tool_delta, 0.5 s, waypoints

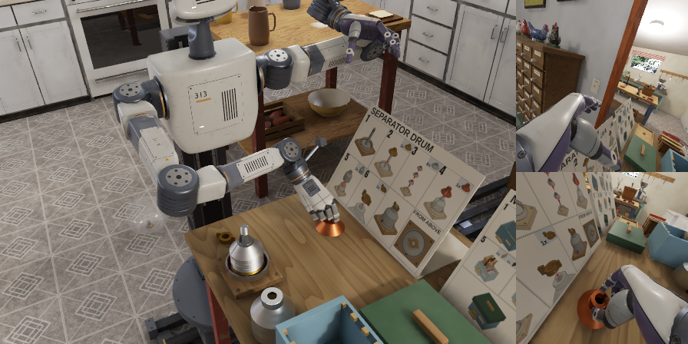R 159 868 1000, 32 94 15, 45 -1 -89, 17, tips 15 25 124, 15 69 125, 6 44 67, -10 40 59, -21 39 54. L 263 450 1124, 3 53 -85, -96 24 11, 96, tips 15 12 123, 21 -106 124, 4 -106 125, -13 -107 122, -28 -104 102. Camera 913, -3 58 82, 100 5 0

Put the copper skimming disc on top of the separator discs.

R508501470499500502485t501513497i502488497m500500496r500501498l500501497
